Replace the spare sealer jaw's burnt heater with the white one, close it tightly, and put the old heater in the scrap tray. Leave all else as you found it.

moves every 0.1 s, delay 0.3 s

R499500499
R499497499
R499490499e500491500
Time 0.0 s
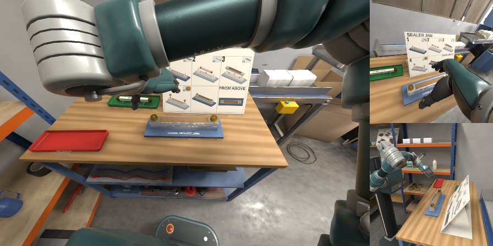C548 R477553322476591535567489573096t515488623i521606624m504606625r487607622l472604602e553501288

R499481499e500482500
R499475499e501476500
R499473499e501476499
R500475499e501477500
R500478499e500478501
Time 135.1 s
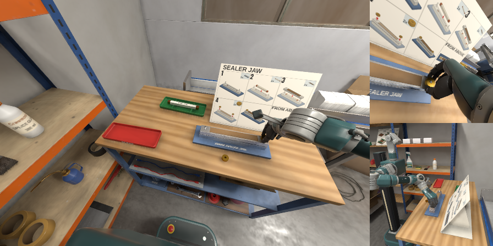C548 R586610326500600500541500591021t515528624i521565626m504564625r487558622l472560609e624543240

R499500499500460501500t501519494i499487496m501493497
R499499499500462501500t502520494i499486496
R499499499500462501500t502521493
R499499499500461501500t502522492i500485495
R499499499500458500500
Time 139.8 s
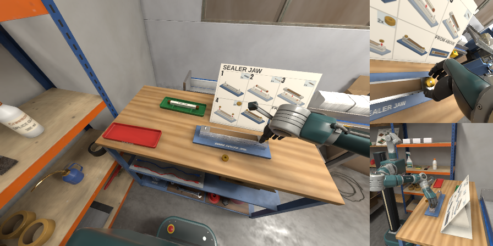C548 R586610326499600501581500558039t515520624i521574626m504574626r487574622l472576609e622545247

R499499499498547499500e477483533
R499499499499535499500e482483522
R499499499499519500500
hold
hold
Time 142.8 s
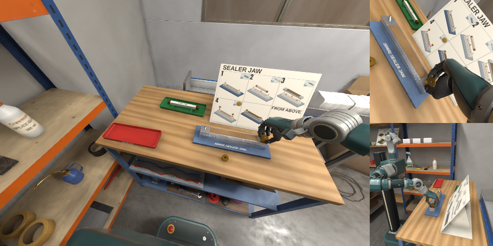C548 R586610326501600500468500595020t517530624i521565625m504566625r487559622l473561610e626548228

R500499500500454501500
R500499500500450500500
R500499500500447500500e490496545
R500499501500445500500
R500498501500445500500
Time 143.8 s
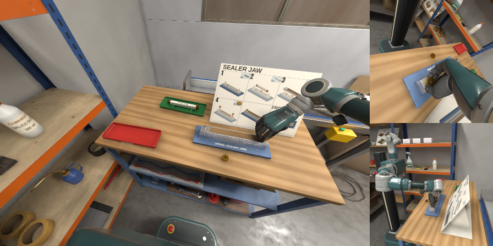C548 R586610326499600500409500458020t516530624i521565625m504566625r487559622l473561610e618547258

R498499500499487500500
hold
hold
R498499499500501499500t499514496i500491498m500493498e499497501
R498499499500503499500t500503499i500498499m500498499
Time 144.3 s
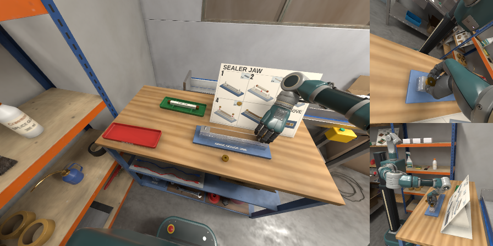C548 R587610326499600500442499419020t515530624i521565625m504566625r487559622l473561610e612547270

R498499499500507500500t500499500i500501500m500501500r500501500l500501500
R499499499500515500500t500499500i500502500m500502500r500502500l500502500
R499499499501532500500t500499500i500502500m500502500r500503500l500503500
R498499499501548500500t500498500i500502500m500502500r500503500l500503500e519503466
R499499498500557500500t500493500i499506500m500506500r500509500l500509500
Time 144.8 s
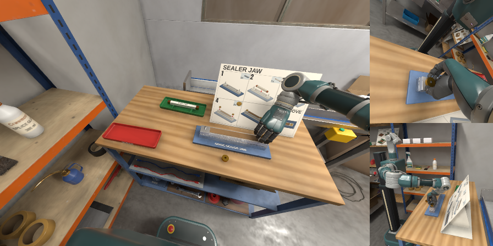C548 R586610326500600500436499423023t515528624i521566625m504567625r487559622l473561610e612546269

R499499498500559501500t500491500i499507500r500512500l500511500e520499452
R498499499501560501500t500494500i500505500r500511500l500511500
R497499499501559501500
R497499499500556501500
R498500499500552500500e507500460
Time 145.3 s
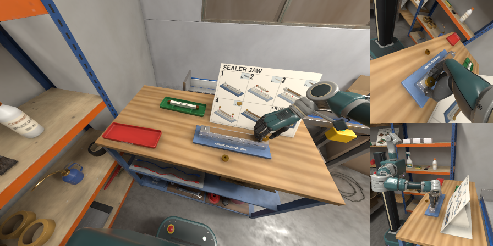C548 R586610326500600500400500498038t515520624i521573626m504573626r487570622l473572610e620547253

R498500500501548500500
R498499500501543500500
R498500499501539500500
R498499499500538500500
R498499499500539500500
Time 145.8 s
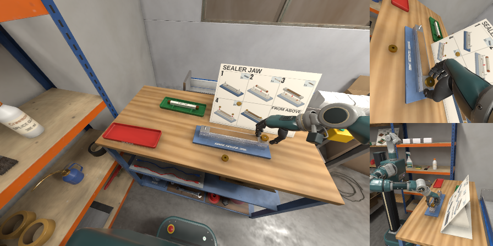C548 R586610326500600499438500578040t515519624i521574626m504574626r487574622l473577610e625548232

R498499500500540500500
R498499501501542500500
R499499501501546500500
R499499501500549500500
R499500500499554500500
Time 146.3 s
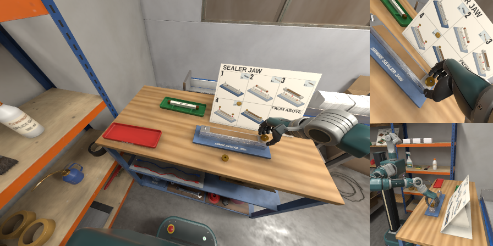C548 R586610326500600499508501600040t515519624i521574626m504574626r487574622l473577610e626548230

R499500500499558500500
R500499500500560499500
R500499500499560499500e479494555
R500500500499559500500
R500500500499557500500e476493543
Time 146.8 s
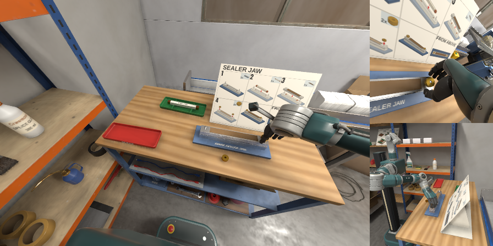C548 R586610326499600501579501561040t515519624i521574626m504574626r487574622l473577610e622545246

R499500498498549500500e478489534
R499498499499538500500e482483523
R499499499499522500500
hold
hold
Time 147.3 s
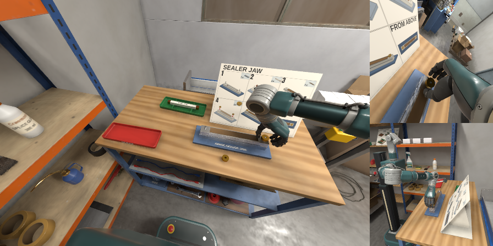C548 R586610326500600501596500473040t515519624i521574626m504574626r487574622l473577610e612541269

Ri500498500m500499500r500499500l500501500
Rt500506501i500493500m500493500r500494500l500496500
Rt500512501i500489500m500489500r500489500l500490500
R499499499500499500500t500506499i500497499m500498499r500493500l500492500
R499499499500498500500t500501500i500497500m500498500r500499500l500501500
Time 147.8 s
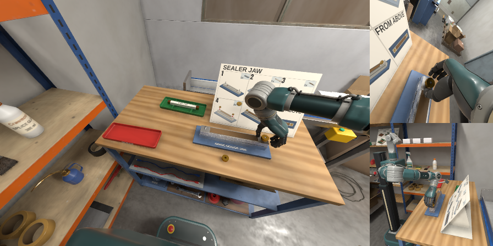C548 R586610326500600500592500461039t515519624i521573626m504574626r487574622l473577610e609539272

R499499499500497500500t500505499i500497500m500498500r500496500l500499500
R499499499500495500500t501513497i499492499m500494499r500493500l500493499
R499499499500491500500t502522494i499489497m500493498l500490499
R499500499500486500500t502523493i499488496
R499499498500477500500t501524492i500487496m501494498
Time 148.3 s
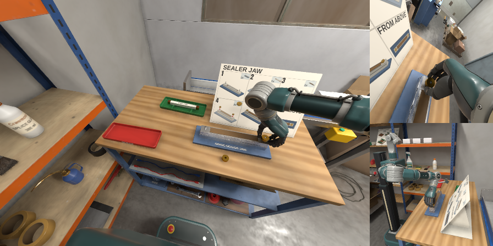C548 R586610326500600500593500464024t515526625i521565626m504566626r487565622l473570610e609539272

R499499498500467500500t501524492e511497481
R499499498501457500500t500524492
R499499498501449500500e520500461
R499500498500445500500t500522493
R499500498500444499500
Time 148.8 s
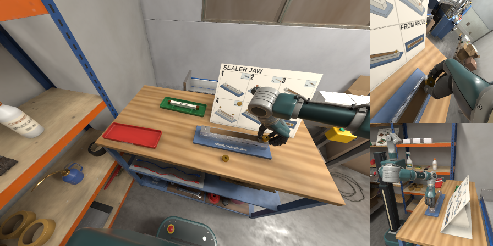C548 R586610326500600500600500501021t516528624i522564626m504564625r487559622l473561609e612538267

R499500498501445499500t499519494i499489496m500495498e520514445
R499500497501445500500t499518494i499490496
R499500498501448500500i499490497
R500500498501451500500i499489497
R500499498501455500500t500521493i499486496m500493497
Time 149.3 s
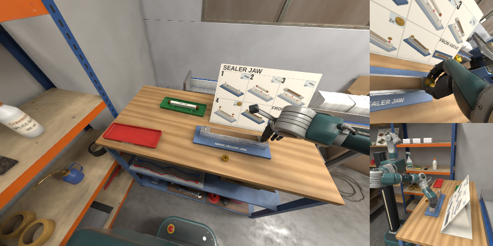C548 R586610326500600500558500581021t516528624i522564625m504565625r487559622l473561609e622541245

R500500499500458500500m500492497e502503482
R500500499501461500500t500522493i499484495m500491497l500499500
R500499499501462500500e501507497
R501499499501462500500t500523492i498485495
R501499500500461500500t500522492i498486495
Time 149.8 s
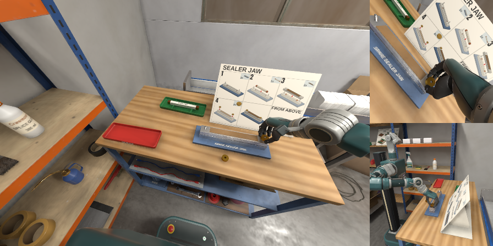C548 R586610326500600499483501598020t516529624i522564626m504565625r487559622l473561609e626546229

R501499500500458500500t500521493
R501499500500455500500
R501499500501451500500t500520494i499486496
R501499500501448500500m501492498
R501499501500445500500e487498549
